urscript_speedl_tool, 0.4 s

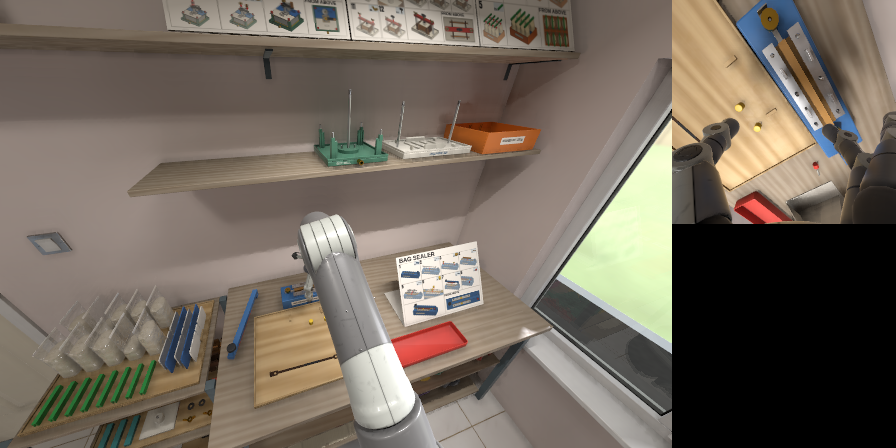R -83 740 691, 0 100 3, 35 -2 93, 114, tips 0 -74 176, 30 124 157, 0 64 178, -30 125 156. Base. Camera 886, 0 53 85, 100 0 0

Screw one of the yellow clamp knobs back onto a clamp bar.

speedl(in_tool([-0.012, -0.089, -0.002, 0.02, -0.03, 1.20]), a=5)
rq_move(114)
set_thumb([0.000, 0.025, -0.002])
set_index([0.000, 0.000, 0.000])
set_middle([0.000, -0.036, 0.000])
set_ring([0.000, 0.000, 0.000])
set_base([0.000, 0.000, 0.000])
